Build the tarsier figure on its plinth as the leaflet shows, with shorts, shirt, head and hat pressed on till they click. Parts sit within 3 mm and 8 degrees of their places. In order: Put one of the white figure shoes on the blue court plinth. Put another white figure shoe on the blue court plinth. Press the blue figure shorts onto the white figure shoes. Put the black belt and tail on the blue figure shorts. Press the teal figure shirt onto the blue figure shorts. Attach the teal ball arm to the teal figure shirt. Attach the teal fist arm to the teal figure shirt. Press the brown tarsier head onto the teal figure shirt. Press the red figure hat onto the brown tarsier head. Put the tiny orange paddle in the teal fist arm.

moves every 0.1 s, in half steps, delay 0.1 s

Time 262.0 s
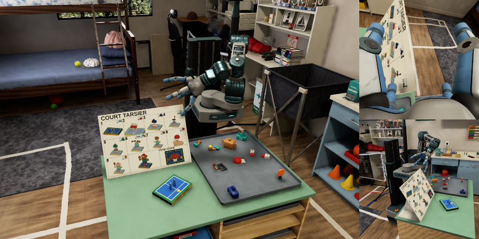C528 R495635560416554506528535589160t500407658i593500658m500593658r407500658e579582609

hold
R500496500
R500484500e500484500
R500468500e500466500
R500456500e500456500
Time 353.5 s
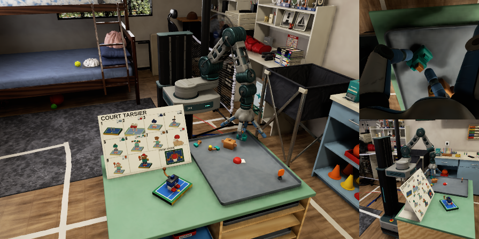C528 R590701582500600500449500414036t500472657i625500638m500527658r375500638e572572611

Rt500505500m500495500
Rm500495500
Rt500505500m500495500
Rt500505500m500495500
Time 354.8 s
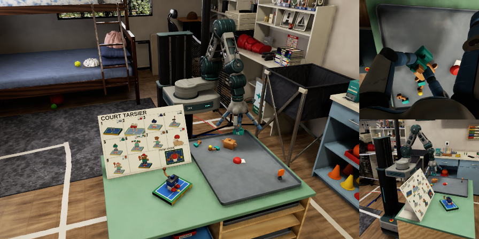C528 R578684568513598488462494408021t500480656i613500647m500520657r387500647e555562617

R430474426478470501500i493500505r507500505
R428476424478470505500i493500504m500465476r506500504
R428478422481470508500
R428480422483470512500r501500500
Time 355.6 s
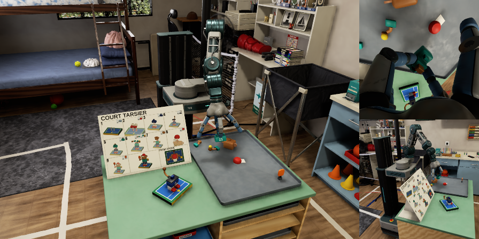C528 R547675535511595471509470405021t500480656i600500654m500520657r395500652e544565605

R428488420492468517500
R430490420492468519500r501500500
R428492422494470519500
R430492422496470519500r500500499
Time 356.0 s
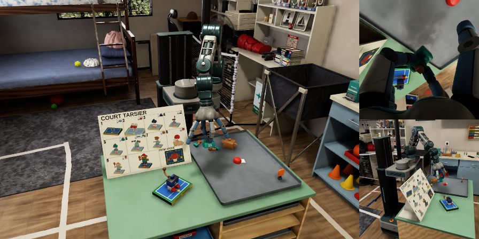C528 R531672518506595469535468412021t500480656i598500656m500520657r400500655e540569593

R428494420500470516500r503500501
R428496420506470515500
R428500420510470515500
R430502420514470514500e467550411
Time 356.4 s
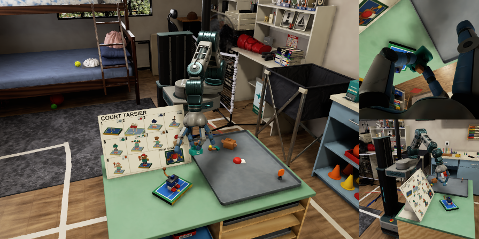C528 R515671501502596472558476422021t500480656i597500656m500520657r401500655e533575577

R432504424517472510500
R436508427521474507500
R437514429525476505500
R443522435525480503500
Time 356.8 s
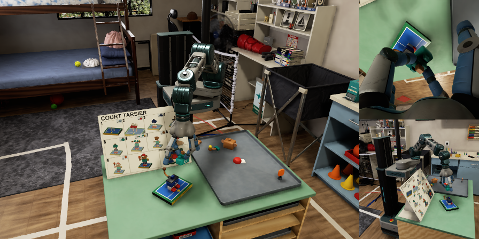C528 R501673485500599487575492434021t500480656i597500656m500520657r402500655e524587555

R460530455518490500500
R479534476510496499500
R493522491
hold
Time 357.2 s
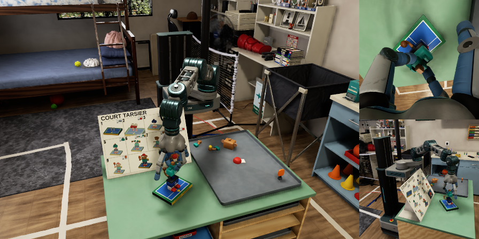C528 R493679478500600500579500439021t500480656i597500656m500520657r402500655e517596543

hold
hold
R500502500
R500506500498500496500
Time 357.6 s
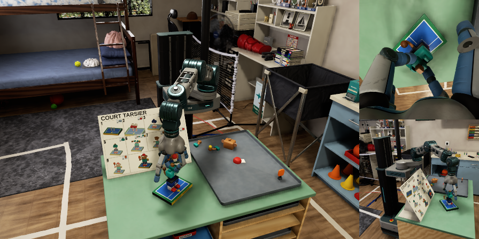C528 R493680477500600499579500439021t500480656i597500656m500520657r402500655e517596543

R500508500
R498510500
R500512500
R500510502
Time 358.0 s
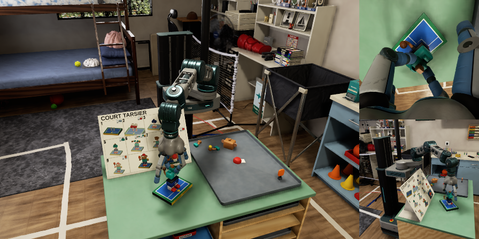C528 R493682477502600498579498439021t500480656i597500656m500520657r402500655e516597543

R500506502
R500502500t500520489m500464475
hold
hold
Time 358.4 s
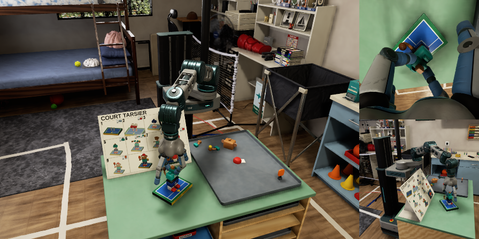C528 R493683477502600498579498439021t500480656i597500656m500520657r402500655e516597543

R500508500
R500518500
R500520500
R500516500
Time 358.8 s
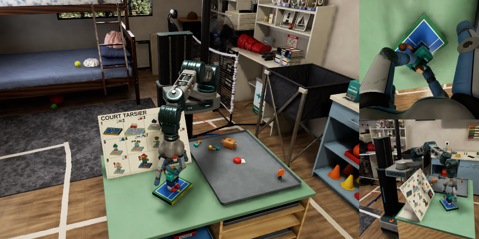C528 R493685477502600498579498439021t500480656i597500656m500520657r402500655e516598543

R500514500502500500500
hold
hold
R500504500
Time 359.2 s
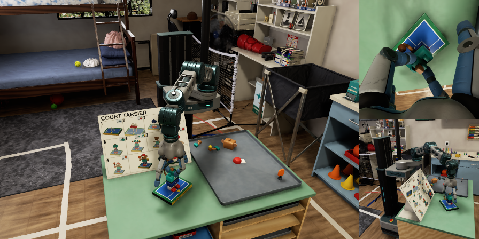C528 R493685477502600499579498439021t500480656i597500656m500520657r402500655e516598542

R500498500
R500498500
hold
R500498500
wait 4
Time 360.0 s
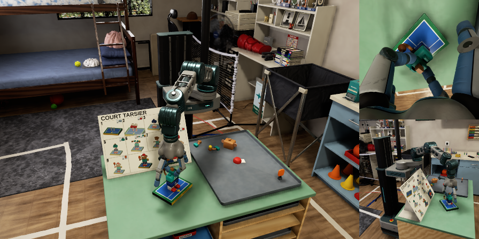C528 R493685477502600499579498439022t500480656i597500656m500520657r402500655e516598542

R500496500
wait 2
R500498500t500511495m500481490
R500500500t500501500m500501500
R500498500t500498500m500502500
R500490500t500496500m500503500
R500474500e503494506
R502460504498500500500e508488515
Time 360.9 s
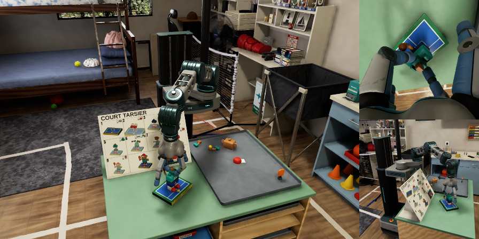C528 R493682477502600499579498439029t500476656i597500656m500523657r402500655e516597543

R518458518488502501500i508500496m500502500r493500496e523464539
R534464534478504503500i515500491m500503500r486500492e541446573
R553478554470506502500t500499501i520500487r485500491e553444600
R563492567468508500500t500498501i516500489r482500488
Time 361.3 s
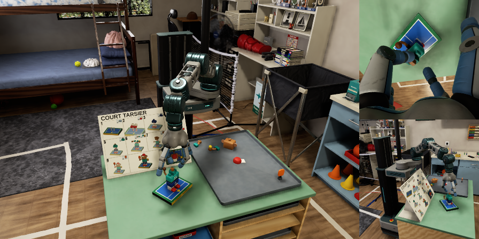C528 R500675484500599484578490438032t500475657i610500649m500526657r391500649e524588557

R570500576471508498500i513500490r486500490
R573504582477510495500r491500493
R573508582485510494500i505500496r495500496
R569510584493508493500
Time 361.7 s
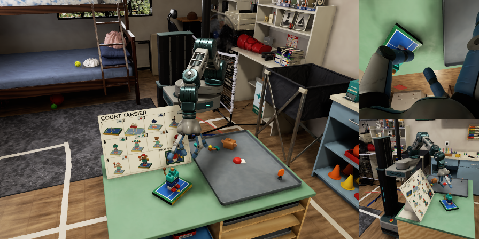C528 R515676500501594466573476436034t500473657i622500640m500526657r378500640e534577580

R565512585501508490500i502500499r498500498
R563514587505510489500
R560514589507510491500e522478560
R556516592507508491500e517480556
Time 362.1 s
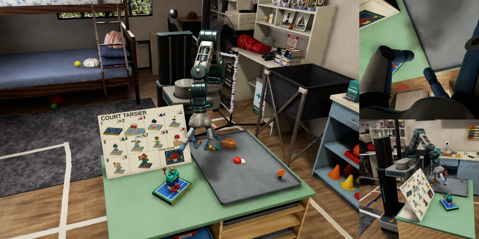C528 R529679518505594467566472431034t500473657i624500638m500527657r376500638e539571593

R550516595507508491500e513480555
R548518595507508489500
R544518597509508489500
R542520597509508491500e510478535
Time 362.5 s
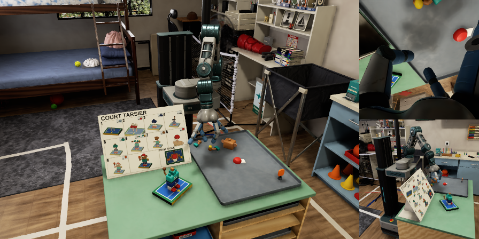C528 R540682539510595471560470425034t500473657i624500638m500527657r376500638e541566605

R538520594507506491500e508478533
R533522589507506493500e506484532
R525520571505504495500e505490522
R518516548e503496512
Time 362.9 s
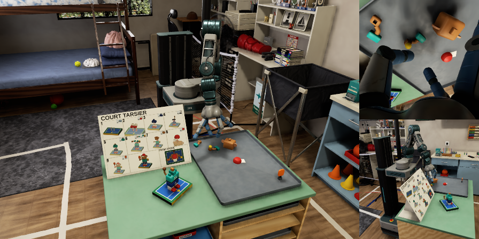C528 R547687558514595473555470422034t500473657i624500638m500527657r376500638e543563611

R509510523502500498500e499500506
hold
R500500500
hold
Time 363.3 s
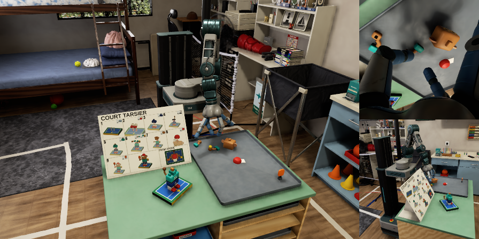C528 R548688561515595474554470421034t500473657i624500638m500527657r376500638e543563612

hold
hold
R505516489511500507500t500496500m500504500
R510532481524500513500
R513542474529498519500
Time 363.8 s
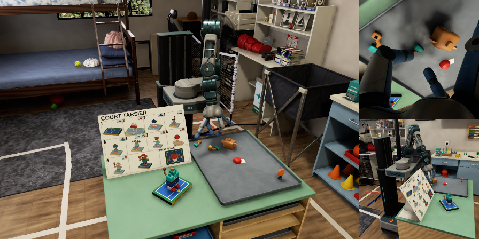C528 R549690560512597479555476420038t500471657i624500638m500528657r376500638e545565606

R513544476529498519500
R510548485522500513500
R507550489515500508500
R501542496
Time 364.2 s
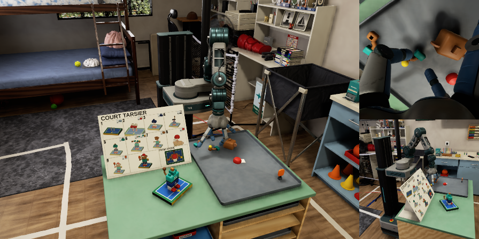C528 R551701556501600498557498418042t500469657i624500638m500530657r376500638e551574591

R500532498
R500518500
hold
hold
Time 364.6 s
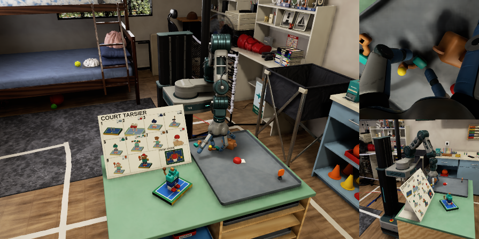C528 R551706555500600500557500418042t500469657i624500638m500530657r376500638e551577588

hold
R500502500t500505500m500496500
R500506500
Rt500505500m500496500
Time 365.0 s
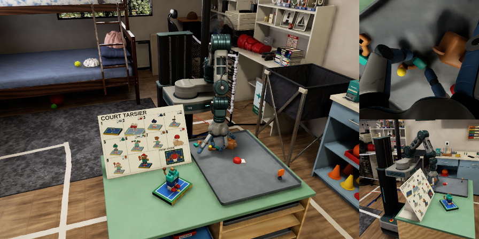C528 R551707556500600500557500418036t500473657i624500638m500528657r376500638e551577588

Rt500505500m500496500
Rt500505500m500496500
Rt500505500m500496500
Rt500505500m500496500
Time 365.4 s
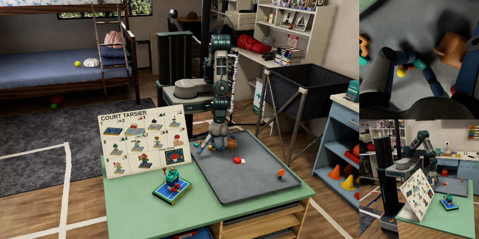C528 R551707555500600500557500418027t500478658i624500638m500524657r376500638e551577588

R500498500t500501500m500499500
R500480500t500506497i499500501m500490496r501500501
R498456496498502498500t500512493i495500504m500480489r504500504
R489436479491512495500t500517490i493500506m500473484r507500506
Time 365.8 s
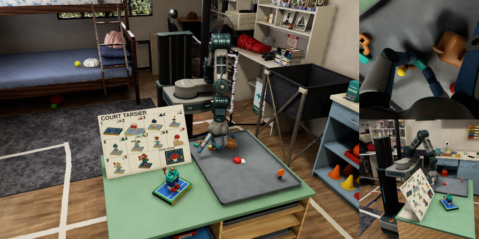C528 R551702555500600499557499418023t500481657i623500639m500523657r377500639e551574591

R481428460485524492500t500516491i493500506m500474485r507500506
R475436445482540486500i493500505r507500506e472472538
R472448439480554484500i493500505r507500505e475482523
R470460437482562482500i493500505r507500505e477490507
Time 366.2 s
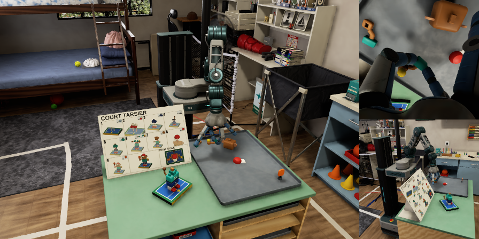C528 R546689544506599485531484406022t500481656i614500646m500522657r385500646e546567598

R469468433484564482500i493500505r506500504
R468472436488562481500i493500505r507500505
R468476437490562483500i493500504r506500504
R468480439496564482500
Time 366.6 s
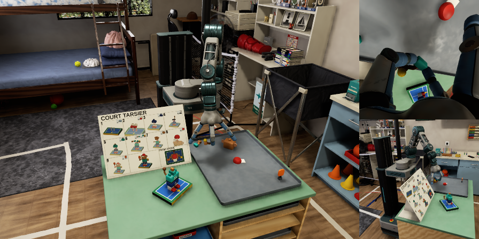C528 R540683530509595472482473405022t500481656i606500652m500522657r393500652e543567596

R466482440498564482500r500500499
R464484440500564482500i496500502r500500499
R463484442500564482500i495500502r501500501
R461486442502564482500i495500502r506500503
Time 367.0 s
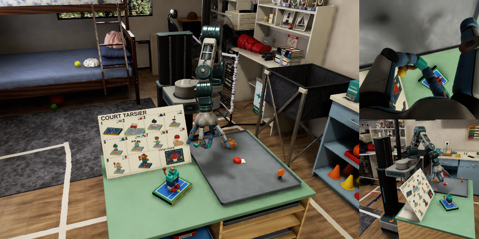C528 R532679517506594468437479425022t500481656i601500654m500522657r394500652e540567589

R459488445502564482500
R457490445500564482500i498500501r501500500
R455490447500564482500t500515492m500474485r502500501e482516468
R453490447502564482500r503500501e482516468
